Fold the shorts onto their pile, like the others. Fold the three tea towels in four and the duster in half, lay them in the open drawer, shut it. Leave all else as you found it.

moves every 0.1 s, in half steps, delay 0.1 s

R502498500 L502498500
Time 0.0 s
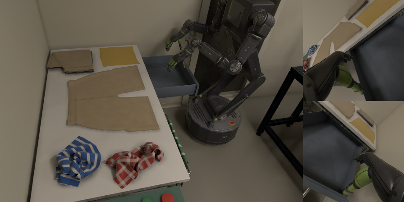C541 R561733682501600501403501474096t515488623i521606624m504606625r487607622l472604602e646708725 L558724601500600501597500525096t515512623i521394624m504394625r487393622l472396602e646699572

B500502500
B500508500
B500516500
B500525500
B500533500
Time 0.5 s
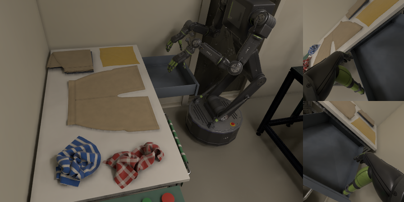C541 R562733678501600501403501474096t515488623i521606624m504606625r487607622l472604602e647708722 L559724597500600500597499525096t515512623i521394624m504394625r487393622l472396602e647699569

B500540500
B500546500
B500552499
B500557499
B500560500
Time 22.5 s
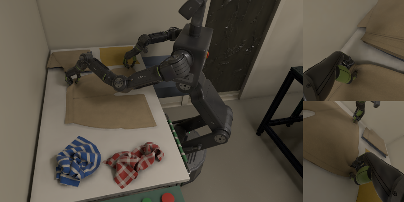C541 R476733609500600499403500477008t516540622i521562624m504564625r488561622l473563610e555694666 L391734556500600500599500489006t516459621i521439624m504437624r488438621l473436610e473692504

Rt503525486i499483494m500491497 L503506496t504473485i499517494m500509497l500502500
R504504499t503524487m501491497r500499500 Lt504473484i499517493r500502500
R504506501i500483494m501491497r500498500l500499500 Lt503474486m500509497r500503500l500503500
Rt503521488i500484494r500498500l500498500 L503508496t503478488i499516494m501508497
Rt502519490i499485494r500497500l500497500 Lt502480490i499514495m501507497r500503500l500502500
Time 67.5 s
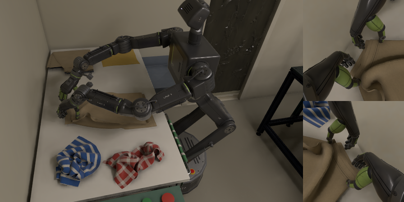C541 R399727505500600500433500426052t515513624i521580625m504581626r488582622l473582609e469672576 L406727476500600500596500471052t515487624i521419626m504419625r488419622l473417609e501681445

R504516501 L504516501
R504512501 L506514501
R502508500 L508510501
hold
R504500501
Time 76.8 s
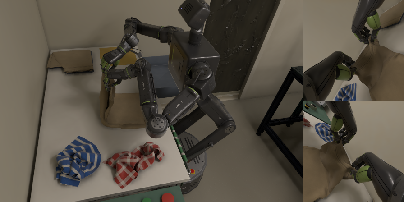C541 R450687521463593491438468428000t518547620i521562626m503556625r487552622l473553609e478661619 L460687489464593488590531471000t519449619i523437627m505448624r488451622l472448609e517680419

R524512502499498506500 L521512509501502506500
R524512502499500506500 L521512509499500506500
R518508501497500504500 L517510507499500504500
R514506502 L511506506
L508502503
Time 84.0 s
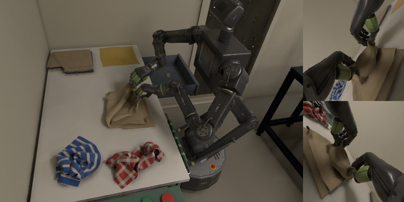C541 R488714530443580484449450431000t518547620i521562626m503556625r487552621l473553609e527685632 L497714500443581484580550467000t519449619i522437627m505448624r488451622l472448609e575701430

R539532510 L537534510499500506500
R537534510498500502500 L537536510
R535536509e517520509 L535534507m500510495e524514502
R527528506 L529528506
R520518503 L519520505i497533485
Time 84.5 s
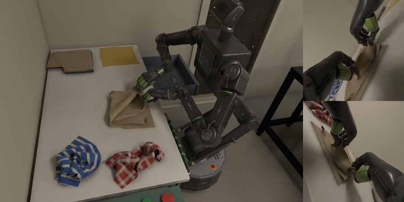C541 R499725533441579483450448431000t518547620i521562626m503556625r487552621l473553609e533693634 L507725503440579484578553467000t518449619i522437627m504448624r488451622l472448609e584708431

R512510502i499470487 L510510501
L504502501
hold
Rt503533479m501487494r500499500
Ri499470486
Rl500499500
Rr500499500
R502498500503500496500t502528483i499473488m502489494r501500500l499500500 L504498501501500496500t502476485i498530487m501507496r500499500l500499500
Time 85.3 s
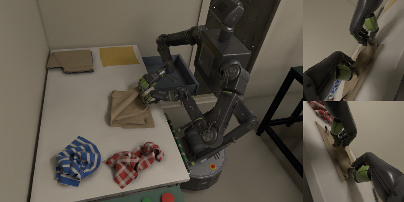C541 R500726533441579483450448431000t518547621i521562627m503556625r487551622l473553609e534694635 L508726503441579484579552467000t518449619i522437627m503448624r488451622l472448609e585709431

R506500503503500490500t500511495i500483494m502495497r500504500l500504500 L506500501501500490500t500493497i498519494m501502499r500496500l500496500
R510500503504500484500t497488502i500499498m501506499r500512500l500513500 L508500501504500484500t498517504i499502498m501490501r500486501l499487500
R512502504507500479500t497488503i500498499m501502500r500507500l500508500 L510500503507500479500t497517505i500504498m501493501r500493500l500493500
R514502504508500475500t496476503i499508499m500513500r500513500l500513500 L514502504508498475500t496530504i500494497m501482501r500489500l500486500
R514502504506500475500t497485502i500505500m500506501r500504500l500503500 L514502504508498475500t498516502i500495499m500491501r500497499l501497500
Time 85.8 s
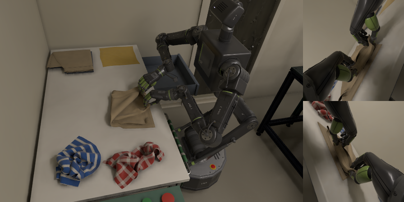C541 R501727534450586486444456429006t517539623i521561625m504559625r487560622l472562609e532691634 L510727504450586486584544469003t517459622i521440626m504442625r487441622l472439609e583708431

R513502506506502475500t499483500i500514499m500514500r500511500l500513500 L514502502508498475500t500515500i500488500m500487500r500487499l501490500
R512502504508504475500t500499500i500503500m500502500r500504500l500503500 L514504502508496473500t500501500i500497501m500498500r500494500l500496500e482488499
R514504504508502473500t501492500i500511500m500511500r500512500l500513500 L514504502508496475500t500509500i500488501m500490500r500488500l500487500e482488499
R513504506506502475500t501500500i500502500m500502500r500505500l500504499 L516502500508496475500t500501500i500498500m500499500r500496500l500495500
R517502507505504479500t500491500i500510500m500510500r500512500l501510499 L518502501507496479500t500510500i500489500m500490500r500488500l500487499
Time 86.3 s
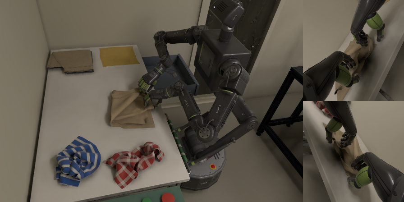C541 R506729535473596493435476428035t514521624i521572625m504571625r487571622l472573610e529686633 L514729505473596492593524473034t515478624i521429626m504429625r487430622l472428610e578705432

R519500509504504484500t500499500i500501500m500501500r500502500l500502499 L520500503506496485500t500501500i500499500m500499500r500497500l500497499
R519500509504504486500t500491500i500509500m500510500r500509500l501506500 L522500503504496486500t500510500i500490500m500490500r500489500l500490500
R521500509504504486500t500498500i500501500m500503500r500501500l500501500e496490501 L522502503504498486500t500501500i500499500m500499500r500499500l500497500
R521500507501504490500t500492500i500507500m500511499r500507500l500508500e496490501 L522500503503498490500t500508500i500493500m500492500r500492500l500493500
R521500507501502494500t500498500i500501500m501505499r500501500l500504500e500496500 L522500503503496494500t500502500i500499500m500499500r500499500l500499500
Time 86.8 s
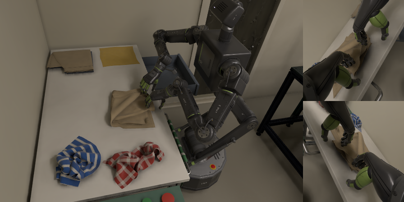C541 R511730538489599497429490430054t515513624i521582625m504583625r487582622l473582609e527684633 L520730505489599497597510477054t515487624i521418626m504419625r487418622l472415610e577705432

R521500507501502496500t500495500i500505500m501508499r500505500l500505500 L524500504t500506500i500495500m500495500r500495500l500496500
R523500507500502498500r500502500l500502500 L524498504t500502500i500498500m500499500r500498500l500499500
R523500507t500496500i500504500m500501501r500503500l501500500 L523498505500498498500t500504500i500496500m500496500r500496500l500498499
R523498507500502498500m499498501r500502500l500502500 L523500505l500499500
R521498507 L521500505l500498499
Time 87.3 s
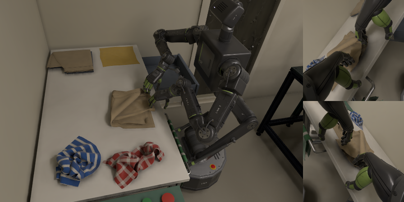C541 R517730540492600498427492432066t515508625i521586625m505591625r487587622l472588609e528684634 L526730506492600498598507480063t515492625i521414626m504415625r487414622l472412609e579706433

R521498505500502500500t500498500i500502500m500499500r500502500l500503500 L523498505500498500500t500502500i500498500m500498500r500498500l500499500
R523500505 L523498505l500499500
R523498505l500501500 L523498505500498500500
R519498505500502498500 L519498505m500499500l500499500
R516498504 L516500504
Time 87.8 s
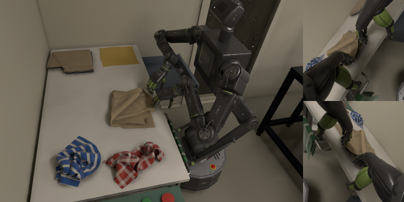C541 R522730542492600498426493433069t515505625i521589625m504589625r487589622l473590609e530686635 L532730508493600498598507482068t515495625i521411626m504411625r487411622l472409609e580709434

R510498503 L510500503500500498500
L504498501
hold
hold
R502498498
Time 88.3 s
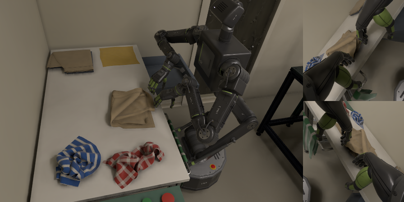C541 R524730542493600498426494433069t515505625i521589625m504589625r487589622l472591608e530686635 L534730508494600498598506482069t515495625i521411626m504411625r487411622l472409609e580709435

hold
R502494500 L502492500500498502500
R500488500500502502500 L502476498500496502500
R500488500 L503468496500494502500
L502478498e485492504
Le492494499
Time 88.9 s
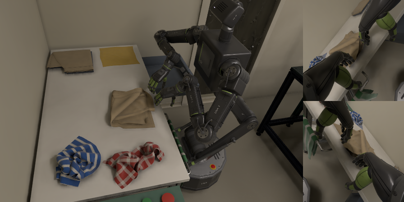C541 R524729542493600498425493434069t515505625i521589625m504589625r487589622l472591608e530686635 L534726508492600498599507485069t515495625i521411626m504411625r487411622l472409609e578709436

hold
hold
R500496500 L502496500
R500486500e496484497 L502484500e500488500
R502468500e496466497 L502468500e500470500
R502454498e498458498 L500456500e500458500
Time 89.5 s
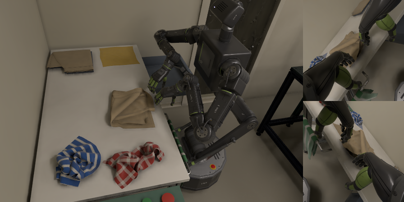C541 R524728542493600498425493434069t515505625i521589625m504589625r487589622l472591608e529685635 L534724508493600498599507485069t515495625i521411626m504411625r487411622l472409609e577707436

R502452500e498458498 L502454500e500456500
R502458500e500460500 L502456498e500458500
R502470500e502466500 L502468498e504466499
R502486500e502484500 L502486500e504482499
hold
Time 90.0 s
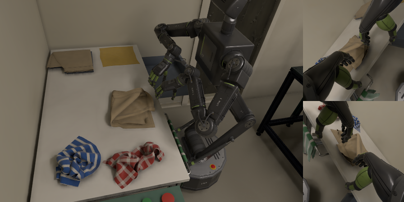C541 R524716542493600498425493434069t515505625i521589625m504589625r487589622l472591608e529673635 L534713508492600498599507485069t515495625i521411626m504411625r487411622l472409609e577696436

hold
hold
hold
R486492500500504500500t500495500i500504500m500505500r500505500l500504499 L488492488500498502500t500505500i500495500m500496500r500495500l500495498
R465488501500506500500t500497500i500503500m500503500r500503500l500502499 L471488476500494500500t500503500i500497500m500497500r500497500l500497499
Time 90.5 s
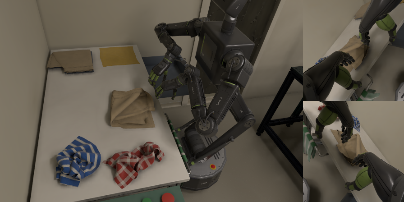C541 R524716542493600498425493434069t515505625i521589625m504589625r487589622l472591608e529673635 L534713508492600498599507485069t515495625i521411626m504411625r487411622l472409609e577696436

R445482500500510500500 L457482463502492500500m500498500
R433476500500514500500r500499500l500499500 L444478453502490500500t500501500i500499500r500502500l500501500
R429472500500514498500t501506500i500497500m500498500 L441474449500488500500t501494500i500502500m500502500l500501500
R429470500500514500500t500499500i499500500m499500500l499503499 L443472447500488500500t501501500i500499500m500500499r500501500l500499500
R432468498500512502500t500504500i500497500m500498500e483474491 L445470447502490500500t501495500i500502500m500501500r500499500l500499500
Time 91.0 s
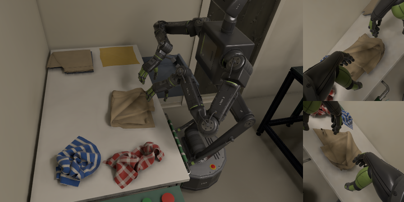C541 R507711542494600499418494443072t515504625i521591625m504591625r487592622l473589609e527669634 L520708496493600498600507494072t515496625i521408626m504409625r487409622l473408608e576690431

R432466498498510502500t500497500i500502500m500501500r500501500l499505498 L445470447502490502500t500494500i500504500m500502500
R434464498498510502500 L447466446500490502500t500495500i500503500m500502500
R434462498500510502500t500496500i500503500m500502500r500502500l500504499 L449464446500490502500t500502500i500499500m500499500r500499500l500499500e492470485
R434458498500510502500 L452464444500488502500t500508500i500496500m500497500r500498500e492470485
R438458497498510502500t500498500i500502500m500502500r500502500l500504498 L452462444502490502500t500508500i500495500m500496501l500498499
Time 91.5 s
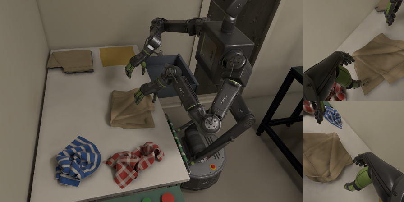C541 R487701542493600499413493452076t515502625i521593625m504592625r487593622l473593608e523663631 L504699481493600498600508504068t515493625i521410626m504410625r487408622l473407608e575683426

R440454495498510502500i500501500l500502499 L454460445502490502500m500497500r500498500
R442454495500510502500t500499500i500501500 L458460445500490502500t500503500l499497499
R452462497500508502500m500501500 L466466455500492502500l499497499
R468472499500506500500 L476474468500494502500
R484482500 L488486484
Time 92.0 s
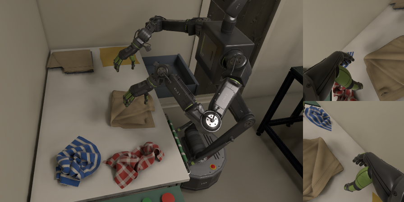C541 R472691541492600498409492459079t515500625i521594626m504594625r487594622l472595607e518658625 L492690467492600498599508512079t515501625i521406626m504406625r487406622l472405607e572676424

L499494496
hold
hold
hold
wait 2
L502500502
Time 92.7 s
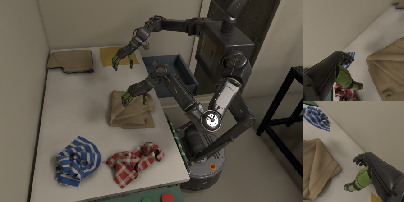C541 R470689541492600498409492460079t515500625i521594626m504594625r487594622l472595607e518657624 L491689466491600498599509513080t515501625i521406626m504406625r487406622l472404607e572675423

hold
hold
hold
R492506499500504498500t500502500i500499500m500499500r501499500l500499501 L485504508500498498500t500498500m500501500r500501500l500501500
R481518495501508496500t501510501i500495501m500497500r501495500l500496502 L463512517501498496500t500490501i500504500m500503500r500503500l500503501
R471532492501512494500t500504500i500496500m500495500r500496500 L444526524501498494500t500497500i500503500m500504500
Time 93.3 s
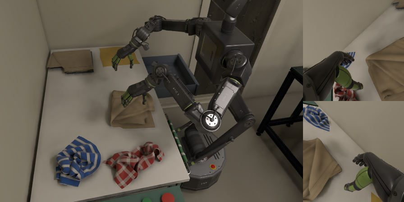C541 R470690541493600498408493461079t515500625i521594626m504594625r487594622l472596607e517657623 L490690467492600498599508514079t515501625i521406626m504406625r487406622l472405607e571675425

R465542489501516492500t500503500i500496500m500495500r500496500l500496502 L433536527501496492500t500498499i500503499m500505500r500504500l500504502
R468548487501518492500t500500499m500495500r500496500l500496501e487512462 L433544529503496490500t500500499i500503499m500504500r500504500
R473550488501518492500t500502500i500497500m500495500r500496500l500496501 L438548525503496490500t500498499i500504499m500505500r500504500l500505501
R477552491501518492500t500503500i500497500m500495500r500496500l500495500 L444550522501496492500t500497500i500503500m500501500r500504500
R483556489501518490500t500504500i500496500m500495500r500496500l500495500 L450556521501496492500t500487500i500507501m500504500r500504500l500503500
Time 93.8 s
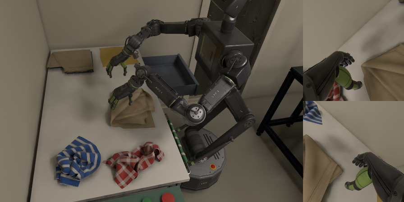C541 R460704537502600500403502477066t515506625i521588626m504586625r488587622l472588609e514662613 L471703474502600500598498517067t515495624i521412625m504413625r487412622l472412609e556677440

R488560488501516492500i500497500m500495500r500496500l500496500 L457562518501494494500t500496500i500503500
R492560487501514496500t500503500i500496500m500495500r500495500l500497500 L464566513501494496500t500491500i500506500r500503500l500501500
R496552487501510496500t500504500i500496500r500496500 L475558508501496496500t500503500i500501500
R500536488500506498500t500504500i500496500 L485544506502496498500i500500501m500501500r500501500e491504523
R503516494t500504500i500497500 L495522503i500498500
